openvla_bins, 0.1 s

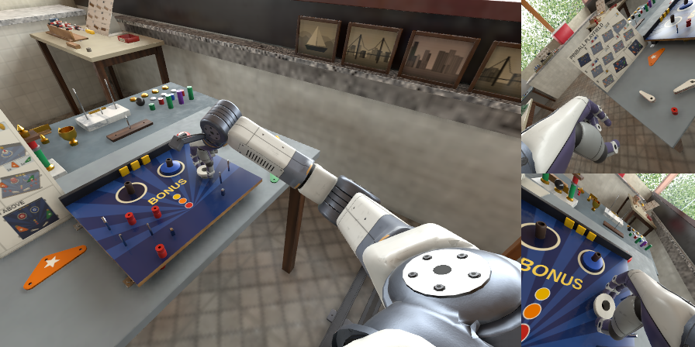R -159 -12 739, 0 76 65, -60 -52 61, 39, tips 15 19 124, 24 73 125, 6 72 126, -10 42 56, -22 42 51. L -546 322 128, 0 76 65, 55 54 -64, 15, tips 15 -26 124, 15 -68 126, 6 -44 74, -10 -40 66, -21 -39 60. Base. Head -39 40. Camera 1335, 0 -76 -65

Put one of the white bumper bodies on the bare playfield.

128 128 128 128 128 128 64 128 122 129 129 131 128 128 131 129 128 128 128 128 128 128 128 128 128 128 128 128 41 128 128 128 128 128 128 128 128 128 128 128 128 128 128 128 128 128 128 128 128
